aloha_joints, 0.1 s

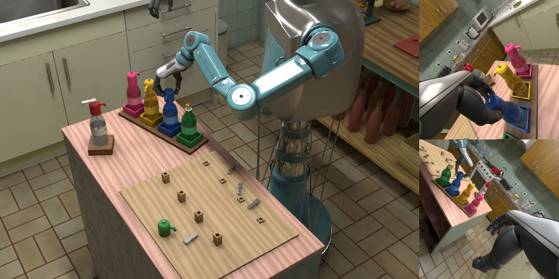R joints 52 73 -26 94 96 -80 -26, 462 -418 1164, 0 0 -100, 76 65 1, 67, tips 15 5 124, 21 88 125, 4 87 125. L joints 68 15 -65 99 32 -96 64, 514 21 1066, 0 0 -100, -100 5 0, 33, tips 15 -20 125, 24 -69 126, 7 -68 125. Torso joints 397. Base. Camera 701 1539 2098, -17 -75 -63, -98 22 0
[1.181, 0.255, -1.135, 1.736, 0.552, -1.672, 1.116, 0.35, 0.015, -0.020, 0.125, 0.024, -0.069, 0.126, 0.007, -0.068, 0.125, 0.912, 1.280, -0.460, 1.647, 1.684, -1.398, -0.446, 0.70, 0.015, 0.005, 0.124, 0.021, 0.088, 0.125, 0.004, 0.087, 0.125, 0.397, 0.000, 0.000, 0.000]

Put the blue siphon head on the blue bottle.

[1.202, 0.249, -1.119, 1.740, 0.570, -1.698, 1.110, 0.42, 0.015, -0.016, 0.125, 0.024, -0.073, 0.126, 0.007, -0.072, 0.125, 0.911, 1.281, -0.460, 1.647, 1.684, -1.397, -0.446, 0.70, 0.015, 0.005, 0.124, 0.021, 0.088, 0.125, 0.004, 0.087, 0.125, 0.397, 0.000, 0.000, 0.000]
